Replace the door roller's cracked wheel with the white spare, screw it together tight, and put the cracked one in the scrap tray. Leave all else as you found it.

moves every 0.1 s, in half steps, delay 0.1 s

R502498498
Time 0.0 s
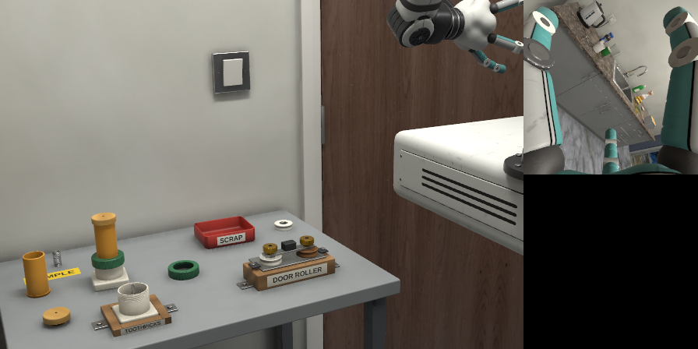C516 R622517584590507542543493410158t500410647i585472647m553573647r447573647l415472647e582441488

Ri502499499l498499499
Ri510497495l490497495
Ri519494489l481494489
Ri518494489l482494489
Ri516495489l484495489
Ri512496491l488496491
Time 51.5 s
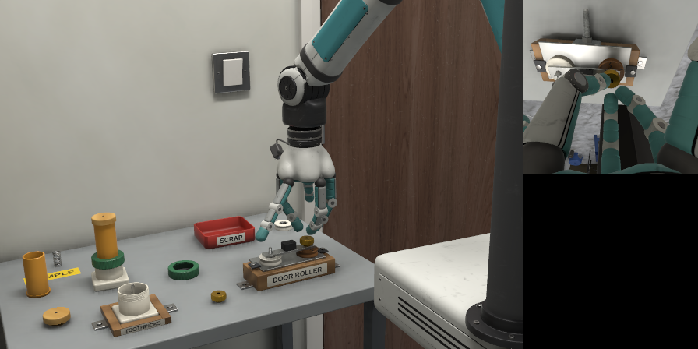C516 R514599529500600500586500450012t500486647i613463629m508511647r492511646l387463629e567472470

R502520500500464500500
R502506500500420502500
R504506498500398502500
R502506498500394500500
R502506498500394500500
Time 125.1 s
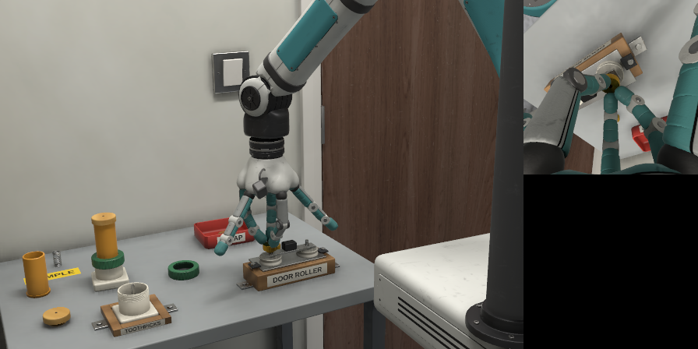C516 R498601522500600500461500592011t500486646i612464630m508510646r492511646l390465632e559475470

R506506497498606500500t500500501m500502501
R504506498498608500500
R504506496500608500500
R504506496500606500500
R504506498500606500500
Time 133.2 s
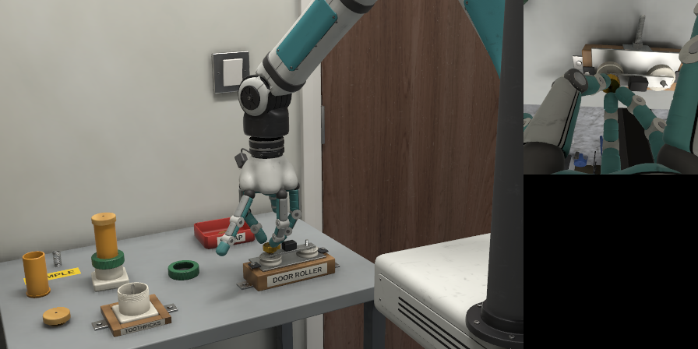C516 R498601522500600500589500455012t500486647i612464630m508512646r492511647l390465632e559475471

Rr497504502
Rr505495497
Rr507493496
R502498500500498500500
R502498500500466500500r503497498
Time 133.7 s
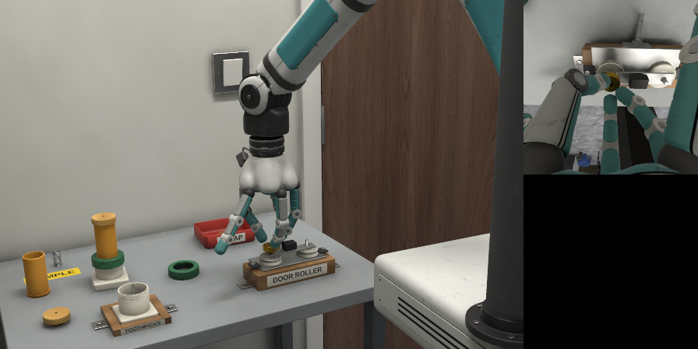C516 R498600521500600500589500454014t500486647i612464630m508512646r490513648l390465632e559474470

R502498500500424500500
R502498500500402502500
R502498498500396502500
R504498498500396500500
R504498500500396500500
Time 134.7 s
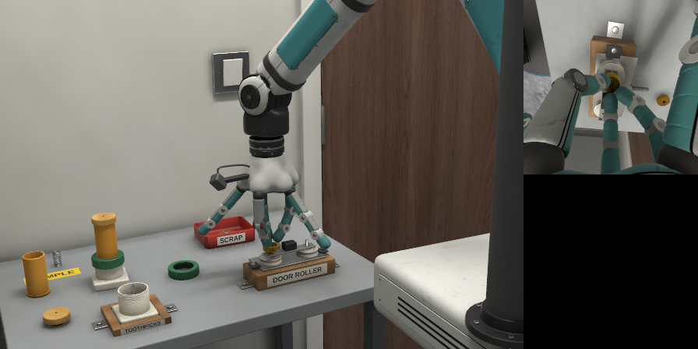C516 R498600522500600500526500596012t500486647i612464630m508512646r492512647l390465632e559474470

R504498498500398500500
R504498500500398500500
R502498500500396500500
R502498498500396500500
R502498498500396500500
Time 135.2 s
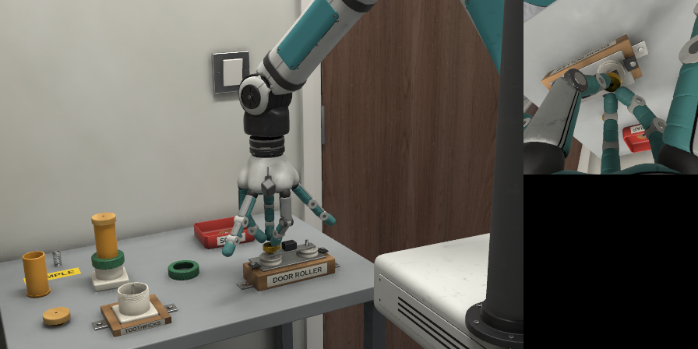C516 R498600522500600500434500575012t500486647i612464630m508512646r492512647l390465632e559474470

R502498500500396500500
R502498500500396500500
R504498500500396500500
R504498498500396500500
R502498498500398500500
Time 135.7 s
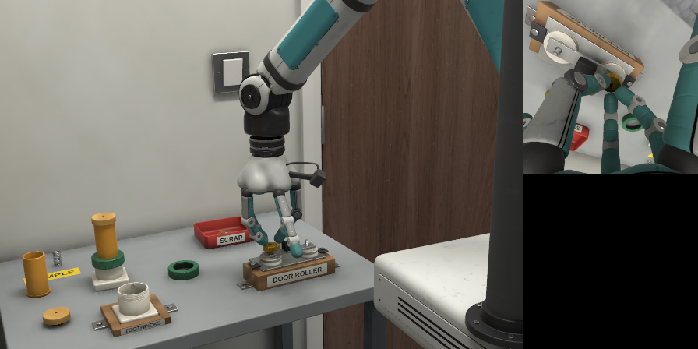C516 R498600522500600500401500485012t500486647i612464630m508512646r492512647l390465632e559474470

R502498498500398500500
R502498500500396500500
R502498500500396500500
R504498500500396500500
R504498498500396500500
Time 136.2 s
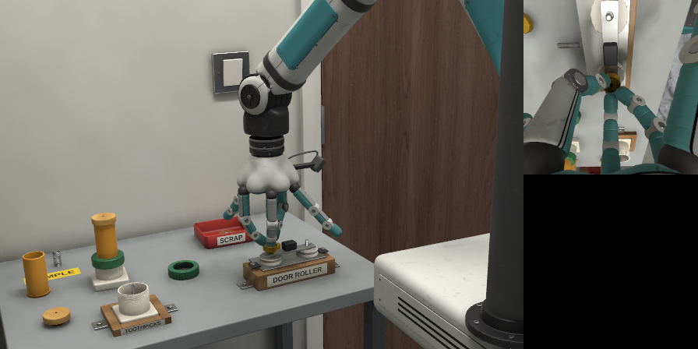C516 R498600522500600500458500409012t500486647i612464630m508512646r492512647l390465632e559474470

R502498498500396500500
R502498500500396500500
R502498500500396502500
R504502500500418502500
R504508498500458500500
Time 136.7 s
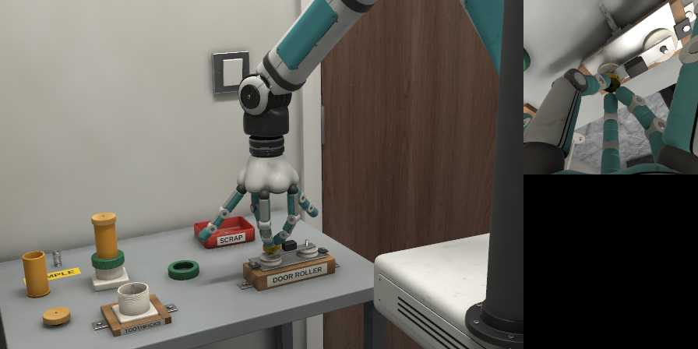C516 R498600522500600500552500415012t500486647i612464630m508512646r492512647l390465632e559474470

R502512498500508500500
R502510500500562500500
R502508502500594500500
R502508502502604500500r498501502
R504508502502608500500
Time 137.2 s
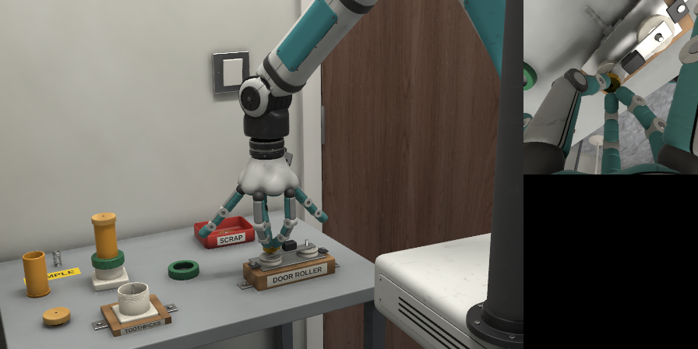C516 R498601521500600500516500401011t500486647i612464630m508512646r493511645l390465632e559475471

R504508502500608500500r497501502
R504508502500606498500
R504508502500606498500r496501502
R506508499500606498500
R506508499500606498500r496501503
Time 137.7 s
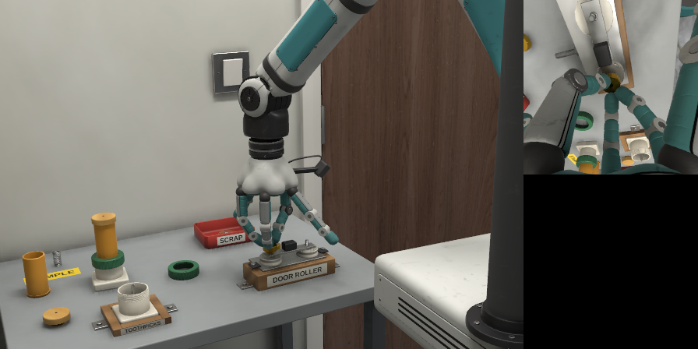C516 R497601521499600500426500433011t500486647i612464630m508512646r493511645l390465632e559475471

R506508499500606498500r496502503
R506508499500606500500r495502503
R506508499500608500500
R506508499500608498500
R506508497498606498500r494502503
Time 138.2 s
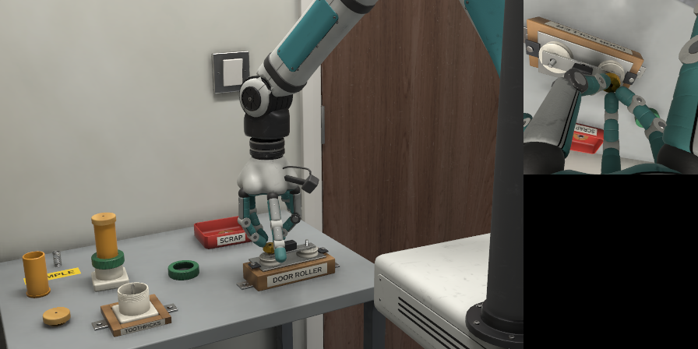C516 R497601522499600501404499526011t500486647i612464630m508512646r493511646l390465632e559474470

R506508497498606498500
R506508497498606498500
R506508497498606500500r493503504
R506508497498606500500
R506508495498606498500r493504504
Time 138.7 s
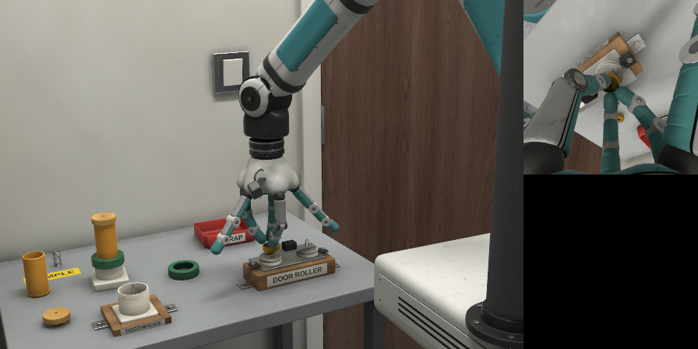C516 R498601522499600500469499595011t500486647i612464630m508512646r493510646l390465632e559475471

R506508495498608498500
R504508496500608500500
R504508496500606500500r493505504
R504508496498606500500
R504508496498606502500
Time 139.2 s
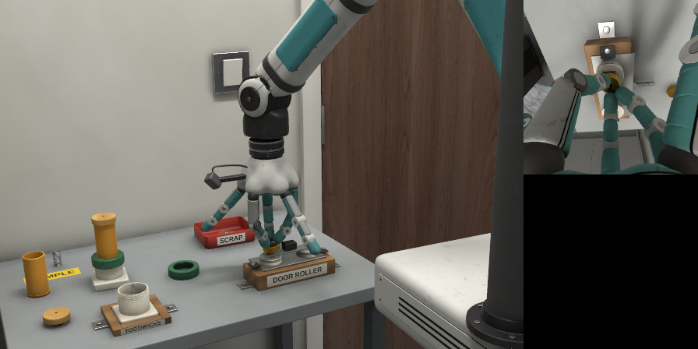C516 R498601522500600500563499578012t500486647i612464630m508512646r492511646l390465632e559475471

R504508498500606502500
R502508498500606500500
R502508496500606500500r493505504
R502508498500606502500
R502508498500600502500
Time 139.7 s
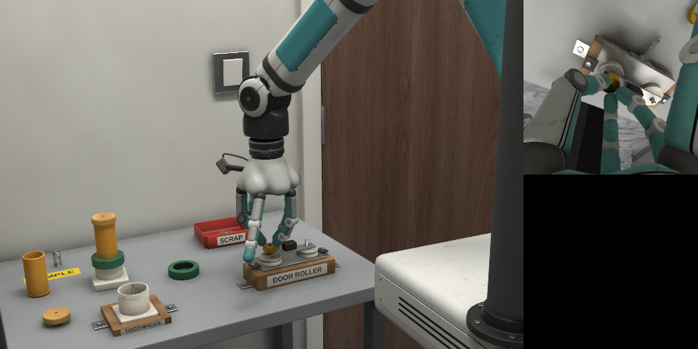C516 R498601522500600500600500490012t500486647i612464630m508512646r492511646l390465632e559475471

R502502498500564500500
R502496498
R502494498
R504494500500502502500r501499499
R504496500r505497497
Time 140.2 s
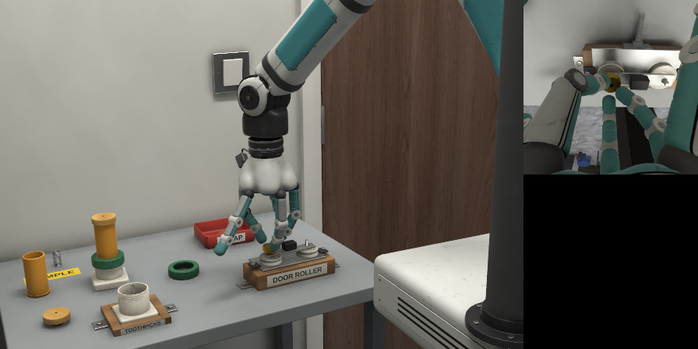C516 R498601521500600500589500454017t500486647i612464630m508512646r486515650l390465632e559475470

hold
R502498498500494500500r503498498
R502498498500456500500
R502498500500416500500
R502500500500400500500
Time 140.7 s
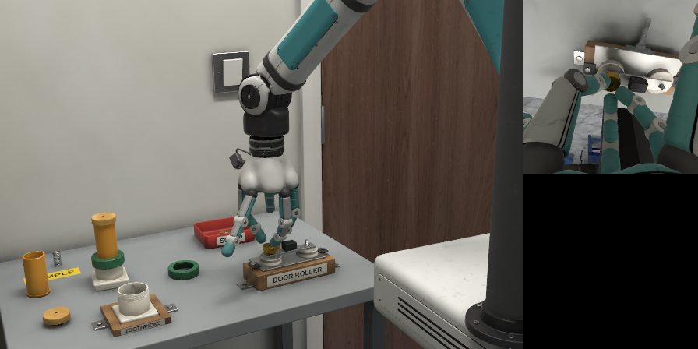C516 R498600521500600500597500476013t500486647i612464630m508512646r491512647l390465632e559474470

R504500498500396500500
R504498498500396500500
R502496500500396502500
R502498500500396502500
R502500500500398500500
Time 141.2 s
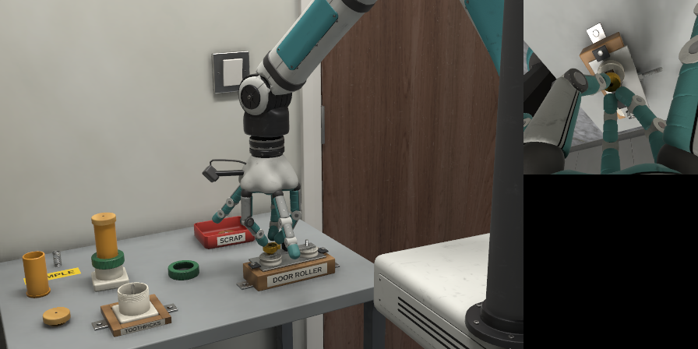C516 R498600522500600500573500568013t500486647i612464630m508512646r491512647l390465632e559474470

R502498500500398500500
R502498498500396500500
R504498498500396500500
R504498500500396500500
R502498500500396500500
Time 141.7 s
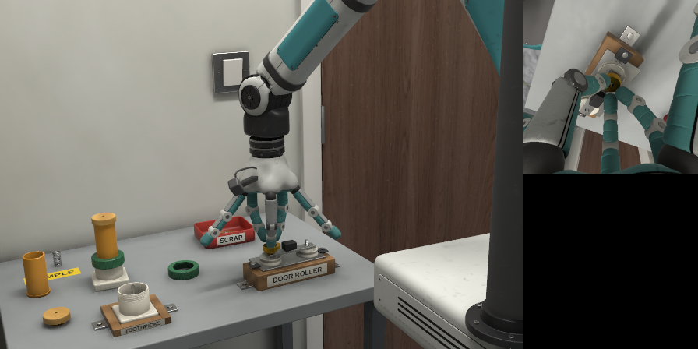C516 R498600521500600500483500599013t500486647i612464630m508512646r491512647l390465632e559474470

R502498500500396500500
R502498498500396500500
R502498498500396500500
R502498500500396500500
R504498500500398500500
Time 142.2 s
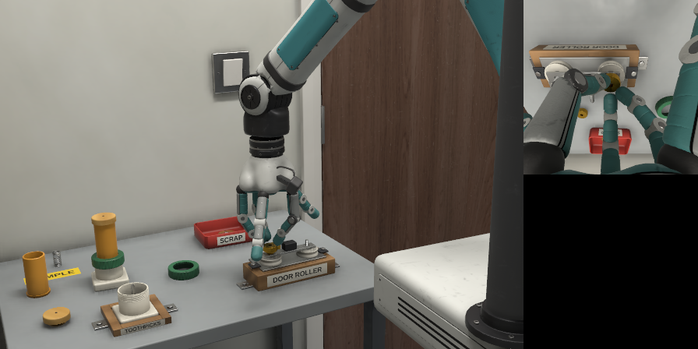C516 R498600521500600500408500539013t500486647i612464630m508512646r491512647l390465632e559474470

R504498500500398500500
R502498498500396500500
R502498498500396500500
R502498500500396500500
R502498500500396500500
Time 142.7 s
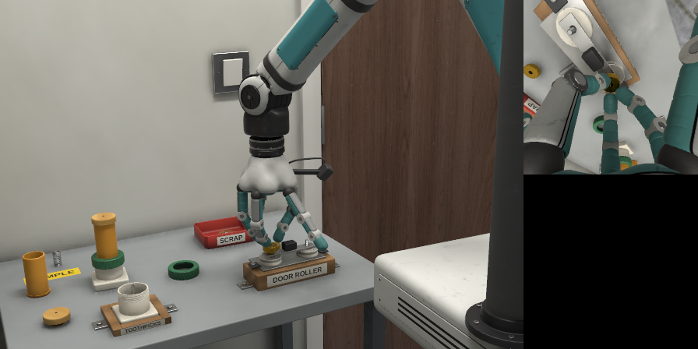C516 R498600521500600500417500445013t500486647i612464630m508512646r491512647l390465632e559474470

R502498498500396500500
R504498498500396500500
R504498500500396500500
R502498500500398502500
R502498500500398502500
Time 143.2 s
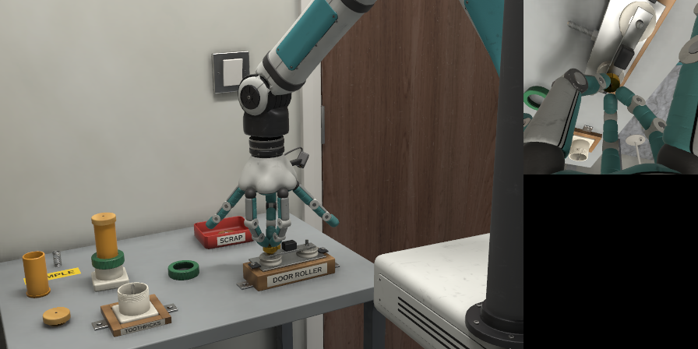C516 R498600522500600500501500400013t500486647i612464630m508512646r491512647l390465632e559474470

R504498498500396500500
R502504498500424500500
R502512500500468500500
R502510500500520500500
R504506500500570500500r501499500
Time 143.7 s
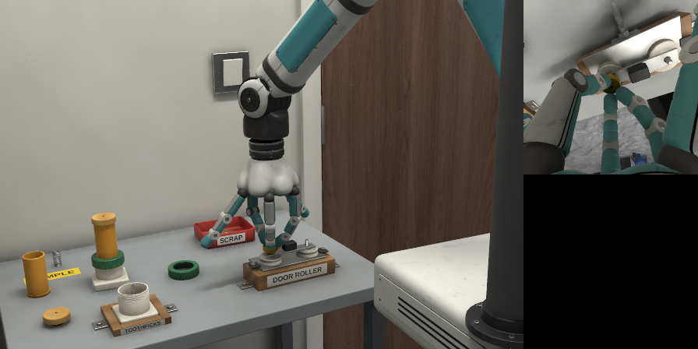C516 R498602521500600500559500419013t500486646i612464630m508512646r491512646l390465632e559475471

R504506500500598500500m500500501
R504506500500606500500
R504506500500606500500
R504506500500606500500
R504506500500606500500
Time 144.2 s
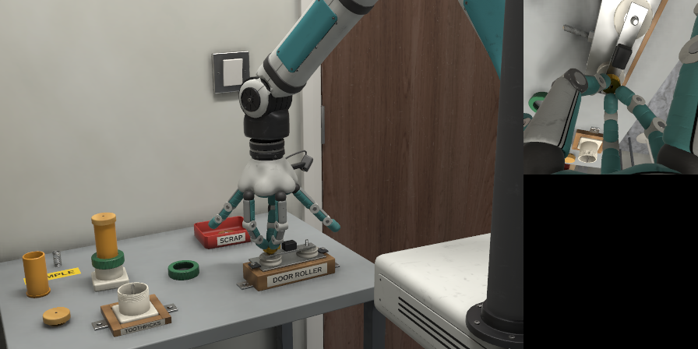C516 R498602521500600500472500404012t500486647i612464630m508511646r492512647l390464632e559475471

R504506500500606498500
R504506500500606498500
R504506500500606500500r501498500
R504506500500606500500
R504506500500606498500t500501500r500498500
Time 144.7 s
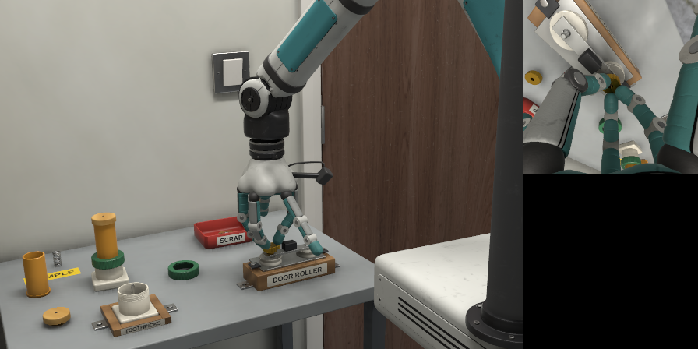C516 R498602522499600500404499471012t500486647i612464630m509511647r492512647l390464632e559475471

R504506500500606498500
R506506497500606500500
R506506497500608500500
R504506498500608498500
R504506498500606498500m499502500
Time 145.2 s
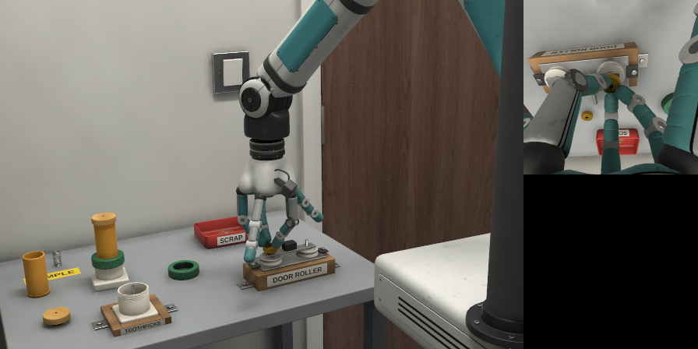C516 R498602522500600500424500565012t500486647i612464630m509511647r492512647l390464632e559475471

R504506498500606500500r499498499
R504506498500606500500
R504506498498606500500
R504506498500606502500
R504506498500606500500m500501501
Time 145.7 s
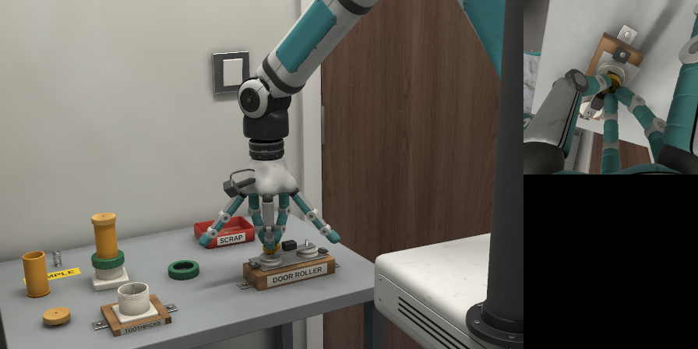C516 R498602522500600500512500599012t500487646i612464630m508512646r492512647l390464632e558475471

R504506498500606500500r500497499
R504506498500606500500t500499500
R504506498500606500500
R502506498500606500500m500500501
R502506498500606500500
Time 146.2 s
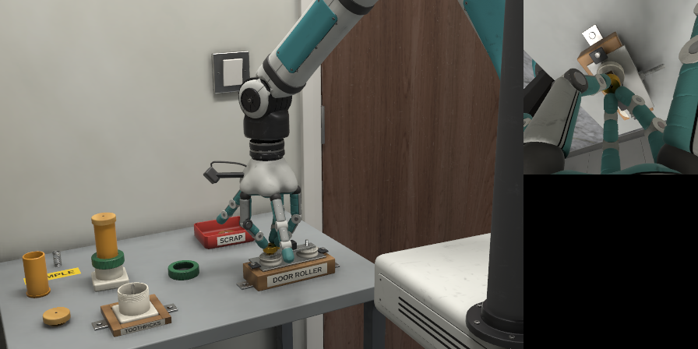C516 R498602522500600500590500544012t500486646i612464630m508511646r492512646l390464632e559475471

R502506498500608500500
R502506498500608502500m501501501r500497500
R502504498500592502500t500500501
R502496500500552500500
R502492500500518500500
